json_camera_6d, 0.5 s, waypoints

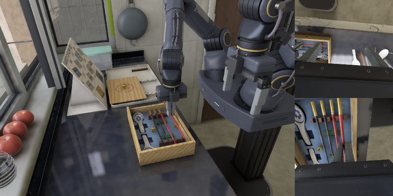R 94 58 815, 4 85 52, 97 -15 18, 5. L 242 -3 526, 4 85 52, 23 50 -83, 110. Base. Camera 557, -4 -85 -52
{"right": {"position": [0.094, 0.058, 0.815], "rotation": [-0.233, -0.501, 0.834, 0.972, -0.152, 0.180], "gripper": 0.005}, "left": {"position": [0.242, -0.003, 0.526], "rotation": [0.972, -0.154, 0.176, 0.230, 0.500, -0.835], "gripper": 0.110}, "base": [0.000, 0.000, 0.000]}

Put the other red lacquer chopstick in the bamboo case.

{"right": {"position": [0.095, 0.067, 0.820], "rotation": [-0.233, -0.501, 0.833, 0.972, -0.152, 0.180], "gripper": 0.000}, "left": {"position": [0.242, -0.003, 0.526], "rotation": [0.972, -0.153, 0.177, 0.230, 0.498, -0.836], "gripper": 0.110}, "base": [0.000, 0.000, 0.000]}
